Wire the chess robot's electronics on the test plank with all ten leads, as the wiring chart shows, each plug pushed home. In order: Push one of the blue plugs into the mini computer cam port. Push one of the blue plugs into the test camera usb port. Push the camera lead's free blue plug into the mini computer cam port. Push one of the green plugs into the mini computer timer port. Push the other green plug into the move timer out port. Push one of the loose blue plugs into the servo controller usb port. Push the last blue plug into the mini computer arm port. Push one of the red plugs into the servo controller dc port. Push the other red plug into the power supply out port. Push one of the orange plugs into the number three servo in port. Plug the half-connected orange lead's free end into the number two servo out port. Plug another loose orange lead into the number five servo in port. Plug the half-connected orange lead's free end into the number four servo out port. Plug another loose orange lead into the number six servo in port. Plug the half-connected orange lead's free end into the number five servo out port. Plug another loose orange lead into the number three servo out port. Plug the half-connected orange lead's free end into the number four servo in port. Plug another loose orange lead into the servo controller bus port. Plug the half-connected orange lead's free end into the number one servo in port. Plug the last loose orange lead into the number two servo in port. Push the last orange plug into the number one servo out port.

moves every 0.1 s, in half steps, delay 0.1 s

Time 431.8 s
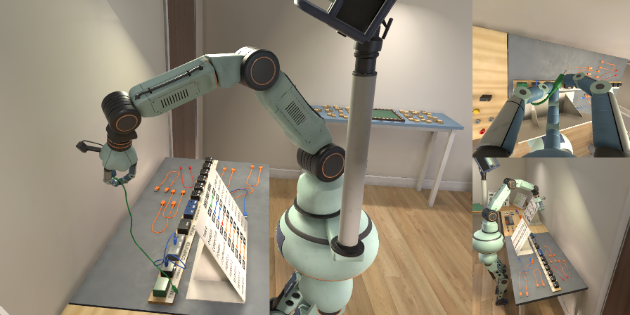C524 R420616462476591535545479587012t500496646i527515646m497506646e512539473

hold
hold
R506494499
R516486496
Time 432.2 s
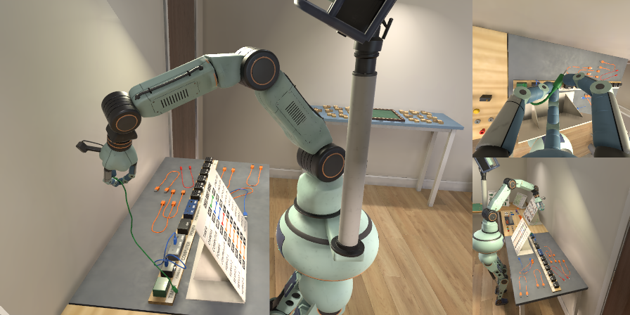C524 R421616462476591535545479586010t500497646i527514646m498505646e513538473

R521480495
R525478492
R525476492502500501500
R525474492
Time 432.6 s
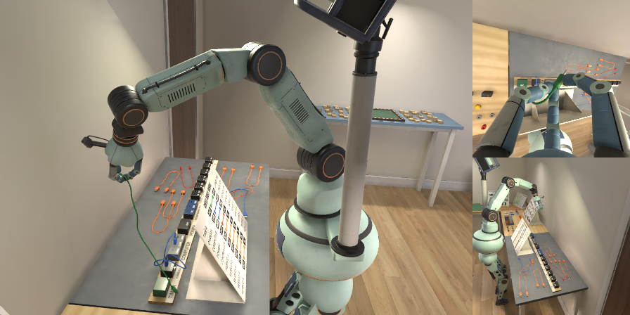C524 R426611461476590535545479586012t500496646i527514646m498506646e517535474

R525474492t500510495
R523476495
R521472495
R519470494502500500500
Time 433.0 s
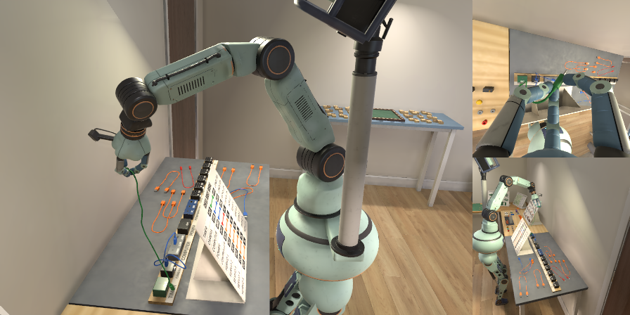C524 R431605459475590536546478586012t500496646i527514646m498506646e522531475

R513468495m510489492
R507466496
R502464500
R496466499500500502500
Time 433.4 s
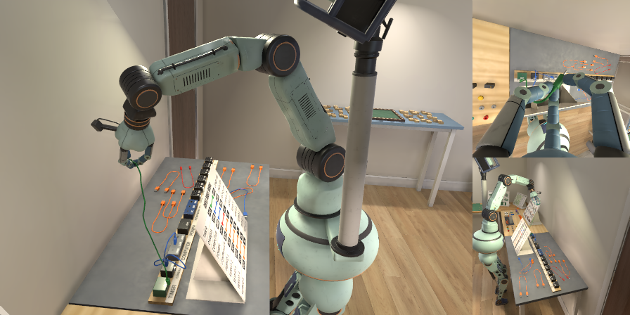C524 R433598458475590536545478586012t500496646i527514646m498506646e524530475

R488470501502500501500
R478472501
R470482503
R466492504
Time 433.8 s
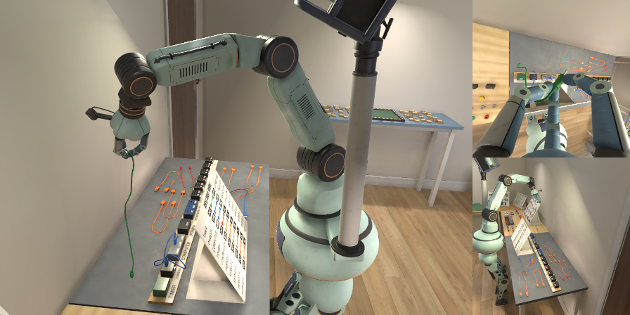C524 R429592459475589537546477586012t500496646i527514646m498506646e522532474

R466496504502500501500
R466500504
R464502504
R464502502500500502500
